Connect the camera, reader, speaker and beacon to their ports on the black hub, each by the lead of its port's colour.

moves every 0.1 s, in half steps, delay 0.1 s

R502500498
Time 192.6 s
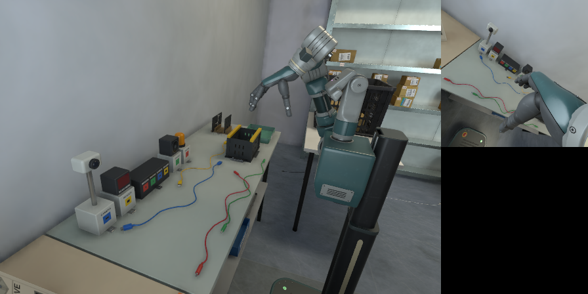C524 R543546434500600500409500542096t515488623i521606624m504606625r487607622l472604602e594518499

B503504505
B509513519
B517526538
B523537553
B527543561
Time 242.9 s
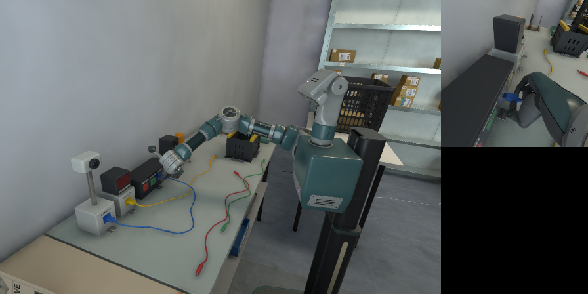C524 R445649493457588520536496593006t517532607i518560608m507545563r490542556l478541551e516577506

R498498500
hold
hold
hold
R498498498500502500500
R496498497t502515492i503484491m500500501r500501500l500500501
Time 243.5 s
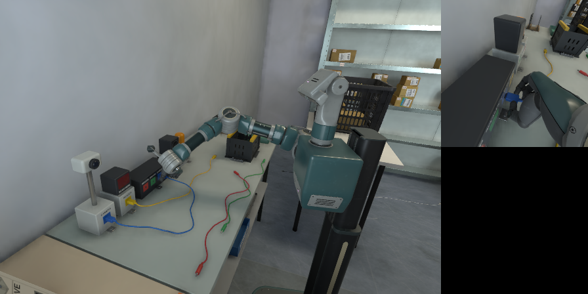C524 R444649493457588521537497593006t517532607i518560609m507545563r490542556l478541551e516578505

R494498499502504500500t503521488i505479486
R490498500502504500500
R485498501500506500500i503478485m500500499
R483498503500506500500l501500499
R487496502
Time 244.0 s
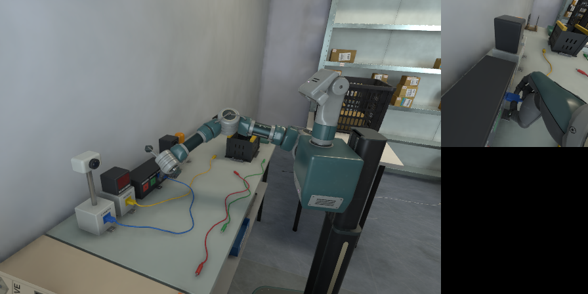C524 R443649493458588522541496591006t516532606i518561609m507545564r490543556l478541552e515579503

R490496500
hold
hold
R498496500500498502500
R502496498500496502500
R507498497500496500500
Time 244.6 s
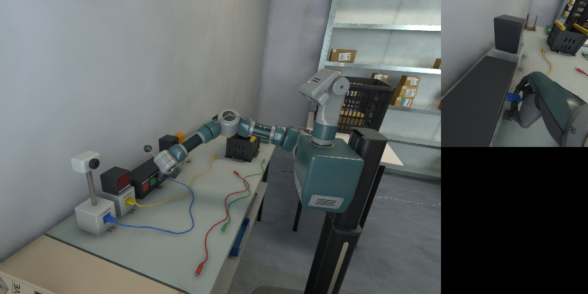C524 R442649494458588523541496591006t515533606i518561609m507545562r490543556l478541551e515580502

R507498497
R507498497500498500500t506521488
hold
hold
hold
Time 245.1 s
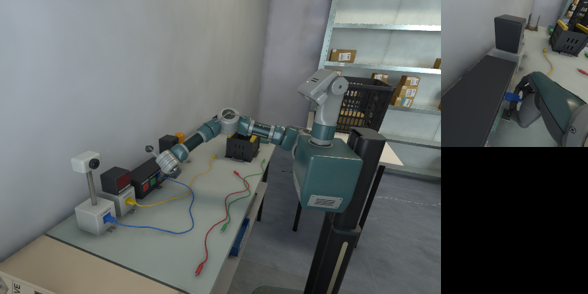C524 R443649493457588522539496592006t518532607i518560609m507545563r490543556l478541551e515579504

hold
hold
hold
R496496501
R492496500t501517491i503483490
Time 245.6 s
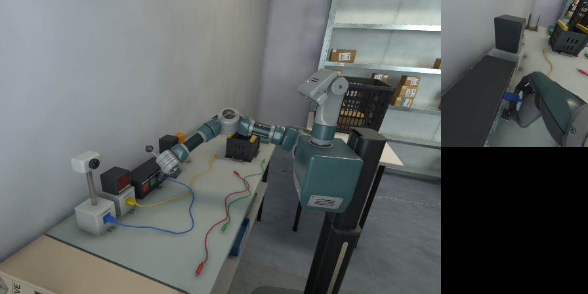C524 R443649493457588522539496592006t519532607i518560609m507545562r490543556l478541551e515579504

R492496500t501506497i501493497
Rt501499500i500500499
R494498499t502498500i500501500
Rt502497501i500502500
Rt502497500i500502500
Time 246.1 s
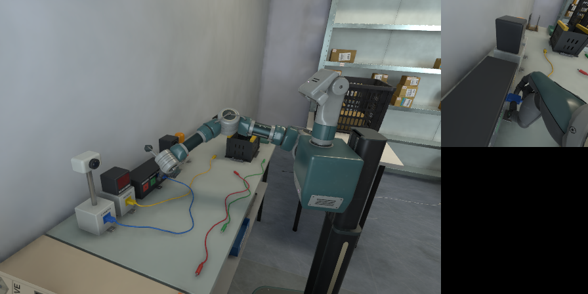C524 R442648494457588522539496592008t518531607i518562609m507545562r490543556l478541551e515579503

Rt500495500i499506499m500499502r500499501l500499501
Rt499497500m500499506r500500503l501497503
Rt499499500i500503499r500498506l500498505
Ri500500499m500500506r500499504
Rm500500506r500497504l500500503
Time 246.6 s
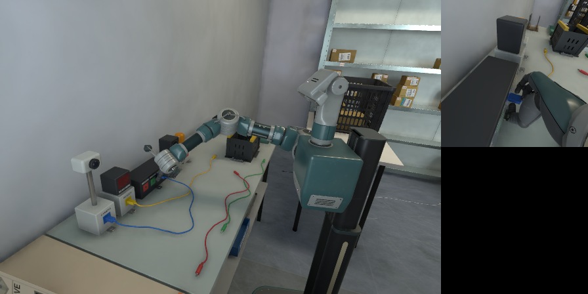C524 R441649494457588522539496592014t518527607i517567608m507544568r490542560l478539554e515579503

R504498499r500498503l500501503
R507498497m500500504r500499503
R513492498r500500502l501500502
R520482502500504500500t499497499i499503500r500500502
R537472517496512501500t499496500i499504500r500500502l501500501
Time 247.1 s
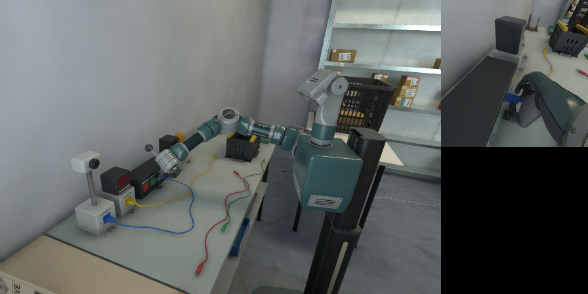C524 R444647494457588522540496592014t518527607i517567608m507544574r490540565l479539558e516577505

R556468535493520503500r500501501l500500501
R567472556491526504500t500498500
R569482566489530504500
R566492572489534506500
R563498573491534506500
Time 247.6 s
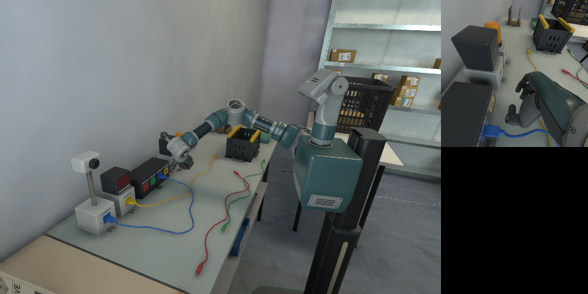C524 R459641507459588524558505581019t517523606i517571608m507544574r490540566l478539559e522572519

R563504573490534508500
R563510573490534508500
R561516575492534509500
R559522575492534509500
R556532570494532509500
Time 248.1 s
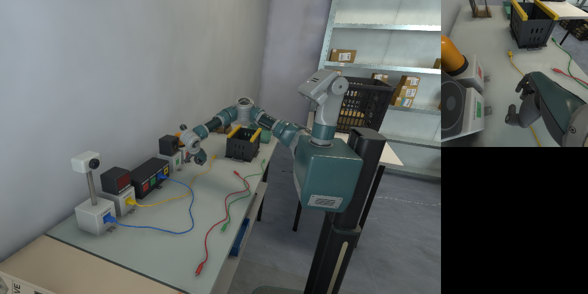C524 R476645530460587530581518555019t517523606i517571608m507544574r490540566l478539559e538574542

R549540560495528507500
R536544544497520506500
R523542527497514504500e517516518
R512532512
R506520503500502502500
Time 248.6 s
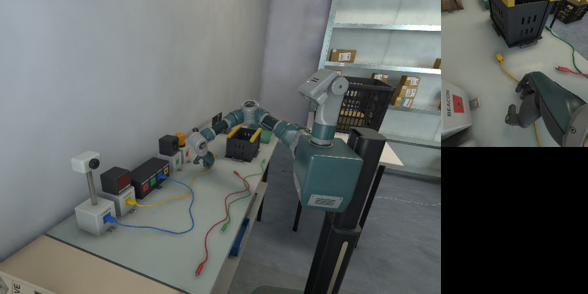C524 R485656542462586533588524540019t517523606i517571608m507544574r490540566l478539559e545579550

hold
hold
hold
R502502498
R502506498
R502510498
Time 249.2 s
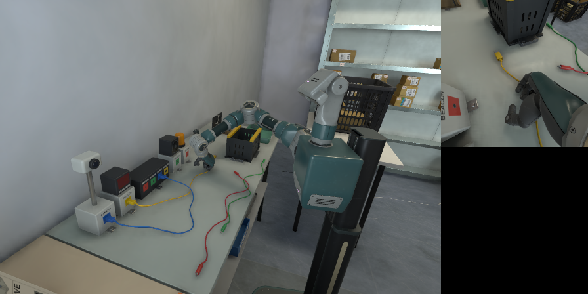C524 R485657542461586533588525540019t517523606i517571608m507544574r490540566l478539559e545579550

R501510496
R502498498
R500498498
Rr500500501
hold
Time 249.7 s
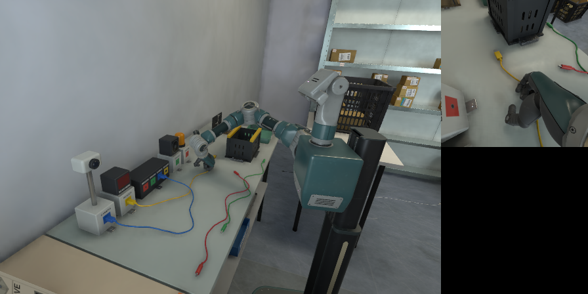C524 R485658542461586533588524540019t517523606i517571608m507544574r490540566l478539559e545580550

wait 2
R506500491502502500500
R512502482
R522502470502500500500
R535500458
R542500451
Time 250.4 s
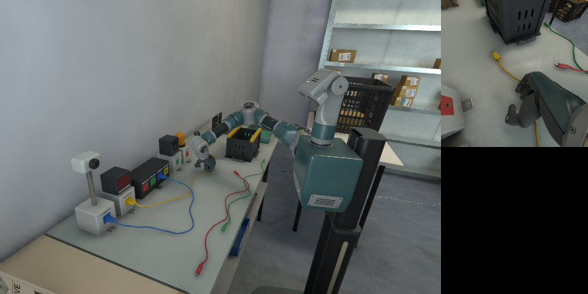C524 R487658539461586534589524540019t517523606i517570607m507544574r490540566l478539559e545580550

R543502447
R543502447
R542500449
R537492458
R526482470
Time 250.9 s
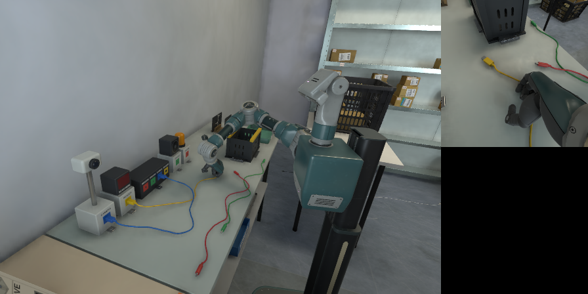C524 R499658525461586534589524540019t517523606i517571608m507544574r490540566l478539559e544580549

R513472484
R503468494
R500474500
R500482500
hold
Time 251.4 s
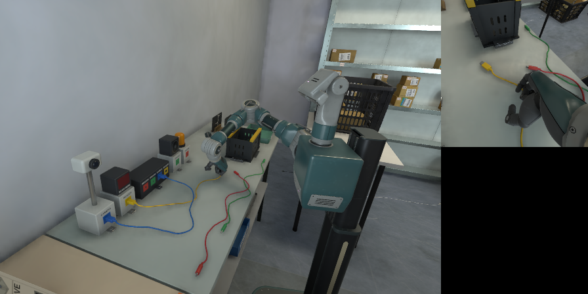C524 R501651523461585534589524540019t517523606i517571608m507544574r490540566l478539559e545577550

hold
hold
hold
R502490500
R504480503500502498500e506486501
R505470517503508496500
